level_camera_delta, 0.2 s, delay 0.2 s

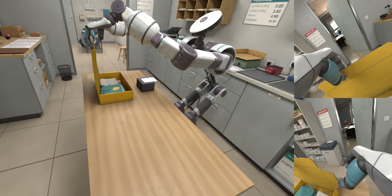R -448 240 1177, 28 71 -65, -92 -1 -40, 49, tips 21 23 153, 30 93 154, 6 93 154. L -311 183 872, -21 97 -9, 89 22 39, 0, tips 21 -48 152, 30 -67 154, 6 -67 154. Base. Camera 525, 4 52 86, 100 -7 0

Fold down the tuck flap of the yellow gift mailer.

R500500501500500500499t500500500i500500500 L508502503491500519500t502487496i500507497m500506497 B500500500
